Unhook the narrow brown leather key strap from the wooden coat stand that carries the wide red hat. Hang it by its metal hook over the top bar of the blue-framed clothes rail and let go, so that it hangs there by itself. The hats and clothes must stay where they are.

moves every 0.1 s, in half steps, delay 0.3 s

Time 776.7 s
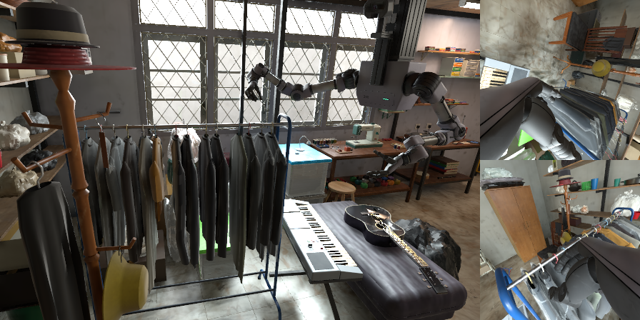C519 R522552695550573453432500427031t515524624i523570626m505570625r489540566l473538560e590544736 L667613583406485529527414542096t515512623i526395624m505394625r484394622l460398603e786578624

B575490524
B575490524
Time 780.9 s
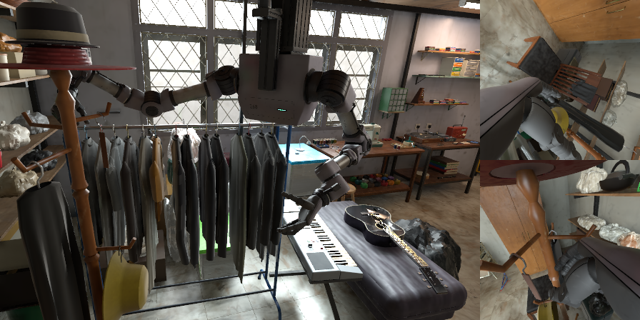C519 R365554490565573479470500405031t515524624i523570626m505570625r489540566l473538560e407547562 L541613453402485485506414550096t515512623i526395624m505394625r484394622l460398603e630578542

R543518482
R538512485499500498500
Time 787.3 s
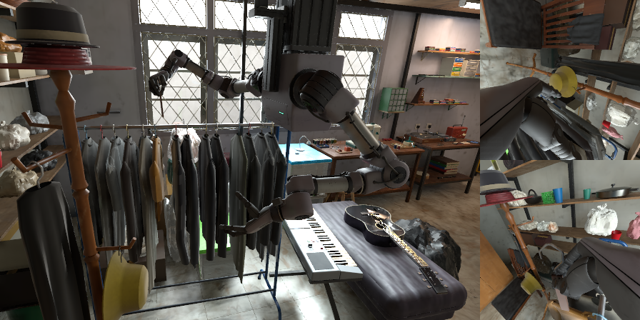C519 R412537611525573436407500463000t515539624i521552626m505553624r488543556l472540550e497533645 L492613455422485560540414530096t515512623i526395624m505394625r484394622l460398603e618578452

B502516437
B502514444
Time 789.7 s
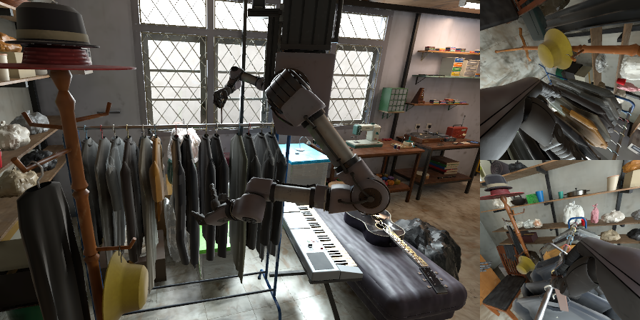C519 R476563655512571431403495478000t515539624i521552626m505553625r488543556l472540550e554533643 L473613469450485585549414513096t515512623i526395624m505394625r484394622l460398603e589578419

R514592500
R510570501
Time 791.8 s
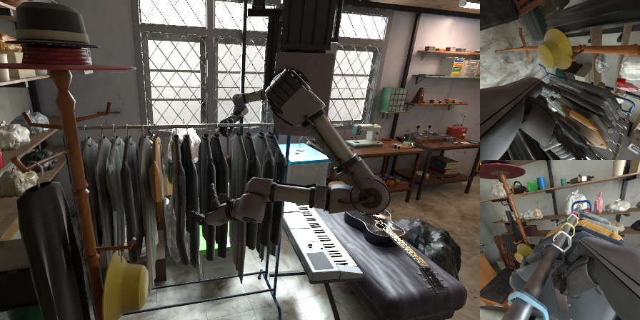C519 R485598644510572432403493478000t515539624i521552626m505553625r488543556l472540550e563535643 L473613469450485585549414513096t515512623i526395624m505394625r484394622l460398603e589578419

Ri498472484m500486492
Rt506530485i498478489m500489494
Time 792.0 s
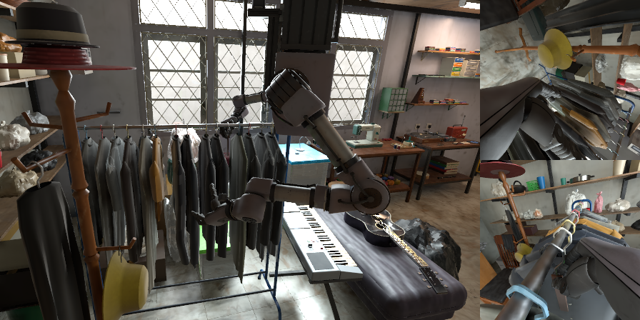C519 R485600644510572432403493478000t515539624i521552626m505553625r488543556l472540550e563535642 L473613469450485585549414513096t515512623i526395624m505394625r484394622l460398603e589578419

Rt502511496i499492497m500496498
Rt500499500i500501500m500501500
hold
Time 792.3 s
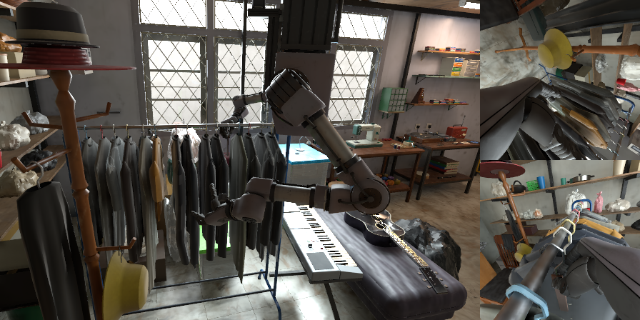C519 R485599644510572432403493478000t515539624i521552626m505553625r488543556l472540550e563535642 L473613469450485585549414513096t515512623i526395624m505394625r484394622l460398603e589578419

Ri500501500m500501500
Rt500500499i500501500m500501500
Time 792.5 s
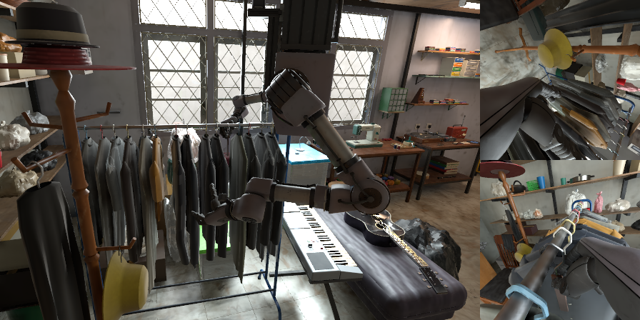C519 R485599644510572432403493478000t515538624i521552626m505553625r488543556l472540550e563535642 L473613469450485585549414513096t515512623i526395624m505394625r484394622l460398603e589578419

Rt500498500i500503500m500503500
Rt500494500i501508499m500507500r500499503l500499503
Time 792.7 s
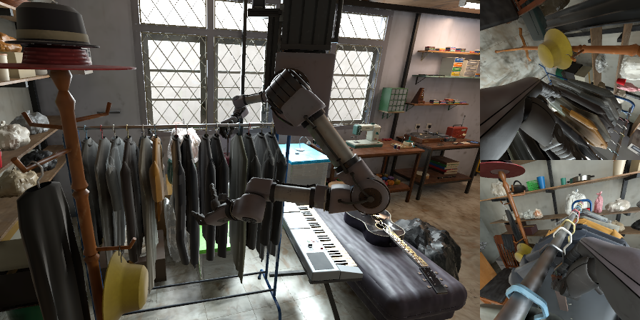C519 R485599644510572432403493478003t515536624i521554626m505554625r488543556l472540550e563535642 L473613469450485585549414513096t515512623i526395624m505394625r484394622l460398603e589578419

Rt500492500i501509499m500508500r500499505l500499504
Rt500496500r500499505l500499505
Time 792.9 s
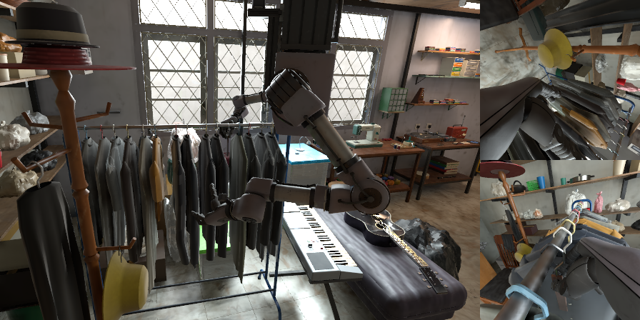C519 R485599644510572432403493478004t515536624i521555626m505555625r488543556l472540550e563535642 L473613469450485585549414513096t515512623i526395624m505394625r484394622l460398603e589578419

Rr500499506l500499505
Rr500499505l500499504
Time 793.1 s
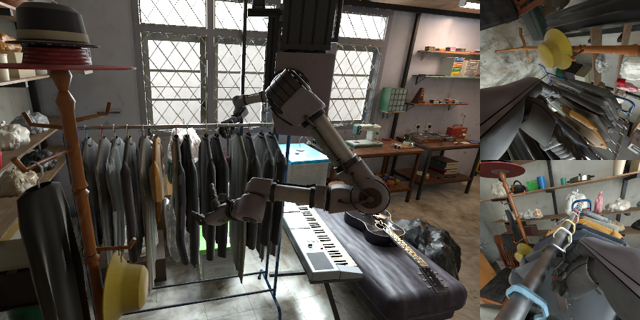C519 R485599644510572432403493478015t515531624i522561625m505561625r488542558l472539553e563535642 L473613469450485585549414513096t515512623i526395624m505394625r484394622l460398603e589578419

R498498504t500498500i500502500m500502500r500499504l500499503
R495490518t500496500i500504500m500504500l500499502
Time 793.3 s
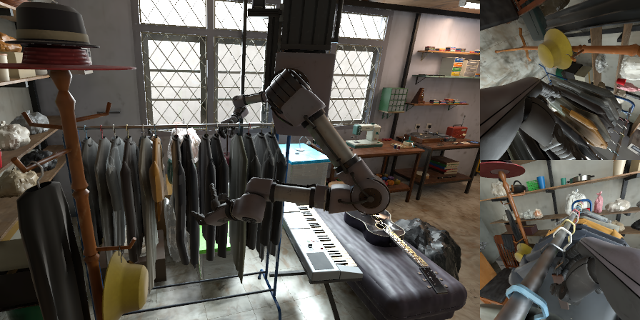C519 R485599644510572432403493478019t515529624i522563625m505563625r488541561l473539555e563535642 L473613469450485585549414513096t515512623i526395624m505394625r484394622l460398603e589578419

R490478532t500498500i500502500m500502500
R489468538t500497500i500503500m500504500r500500501
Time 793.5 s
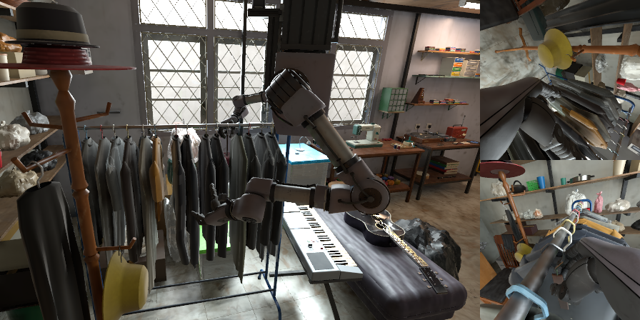C519 R485599644510572432403493478019t515530624i522564625m505564625r489541565l473538558e563536642 L473613469450485585549414513096t515512623i526395624m505394625r484394622l460398603e589578419

R487464536m500502500
R487452536504500502500t500496500i500504500m500504500
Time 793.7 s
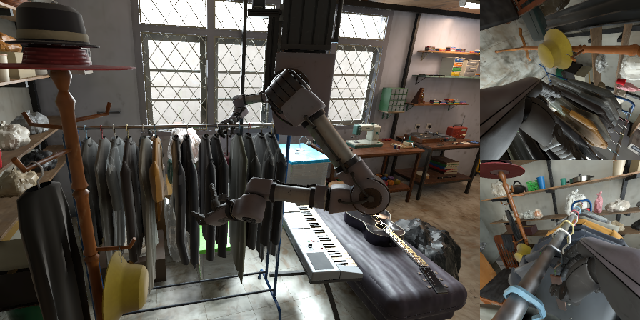C519 R484597648510572432403493478025t515527624i522567625m505566625r489540565l473537559e562538642 L473613469450485585549414513096t515512623i526395624m505394625r484394622l460398603e589578419

R487438536508500502500t500498500i500502500m500502500
R488422541511500502500t500496500i500503500m500504500
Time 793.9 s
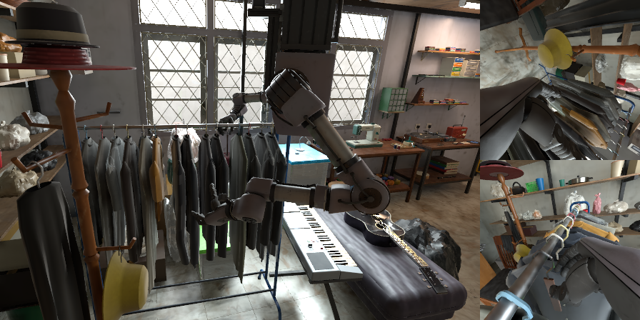C519 R483593652510572432403493478027t515526624i522568625m505568625r489540566l473537559e559540642 L473613469450485585549414513096t515512623i526395624m505394625r484394622l460398603e589578419

R487414539509500504500t500498500m500502500
R488412541509500504500t500496500i500503500m500503500
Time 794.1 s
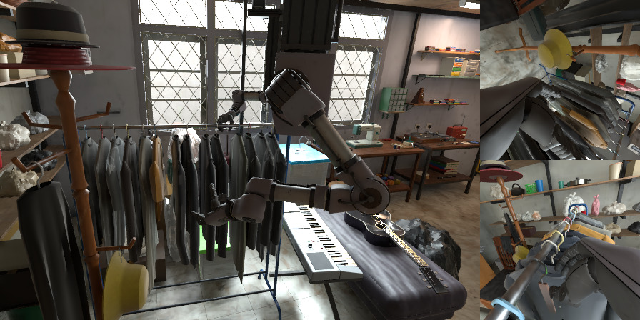C519 R481588655509574433403493478030t515524624i523570625m505569625r489540566l473537559e558538642 L473613468450485585549414513096t515512623i526395624m505394625r484394622l460398603e589578419

R489418538509500504500t500498500
R489436528507500503500t500497500i500502500m500502500
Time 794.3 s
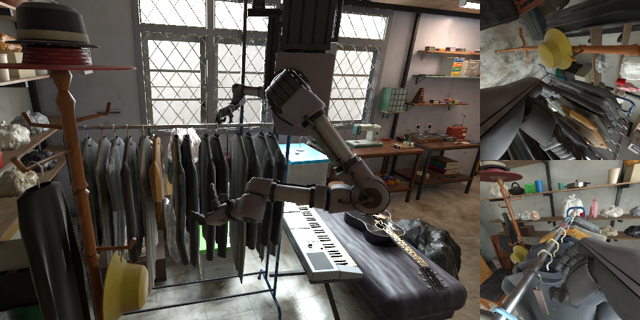C519 R480579660509577436403493478033t515523624i523571625m505571625r489540566l473537559e556535643 L473613469450485585549414513096t515512623i526395624m505394625r484394622l460398603e589578419

R491456520506498501500
R496480509i500501500
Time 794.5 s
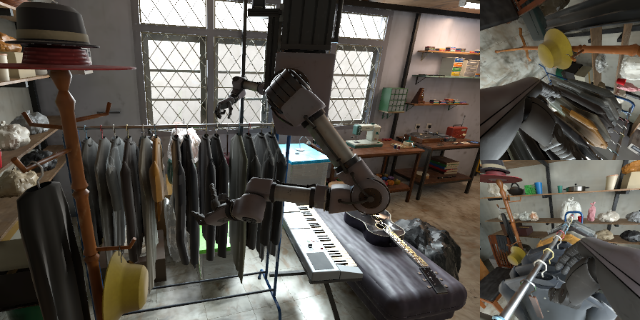C519 R478568665507580440403492478037t515521624i523573625m505573625r489540566l473537559e553534643 L473613469450485585549414513096t515512623i526395624m505394625r484394622l460398603e589578419

R499494503
hold
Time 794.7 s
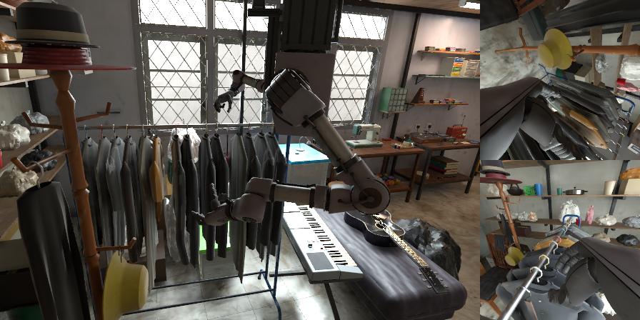C519 R477563668507581442403492477039t515520624i523574625m505574625r489540566l473537559e550535643 L473613469450485585549414513096t515512623i526395624m505394625r484394622l460398603e589578419

hold
hold
